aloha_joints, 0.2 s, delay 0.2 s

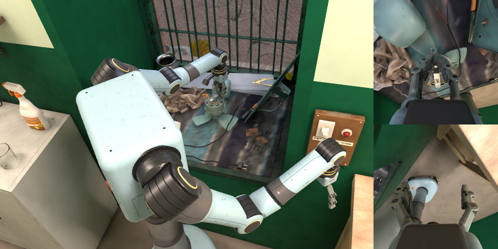R joints 30 0 86 0 -115 0, 516 -241 248, 0 0 -100, 0 -100 0, 104. L joints 39 25 41 19 -83 -6, 536 494 135, 1 0 -100, 22 -98 0, 10. Torso joints 552. Camera -49 -677 1342, 21 65 -73, 90 -43 -12
[0.686, 0.431, 0.720, 0.333, -1.441, -0.099, 0.10, 0.518, -0.001, 1.503, -0.001, -2.010, 0.000, 1.00, 0.552]

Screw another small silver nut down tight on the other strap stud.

[0.677, 0.426, 0.738, 0.336, -1.449, -0.671, 0.09, 0.518, -0.001, 1.503, -0.001, -2.010, 0.000, 1.00, 0.552]
